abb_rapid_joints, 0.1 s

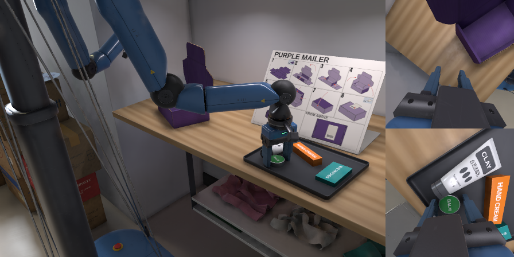R joints 42 13 78 5 -92 -111, 410 -488 21, 3 8 -100, 93 -36 0, 62. L joints 19 8 106 20 -101 -78, 520 287 161, 31 -26 -92, -88 -45 -17, 44. Torso joints 781. Base. Camera -332 -992 559, 58 70 -43, 74 -67 -9
T_ROB_R: MoveAbsJ [42.0,12.7,77.7,4.6,-92.0,-110.8], vmax, fine, tool0;
T_ROB_R: g_MoveTo 61.6;
T_ROB_L: MoveAbsJ [19.1,8.2,105.7,20.5,-100.7,-77.6], vmax, fine, tool0;
T_ROB_L: g_MoveTo 43.8;
Set_torso [780.5];
Set_base [0.0,0.0,0.0];

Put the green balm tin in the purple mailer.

T_ROB_R: g_MoveTo 39.6;
Set_base [0.1,-0.2,0.0];
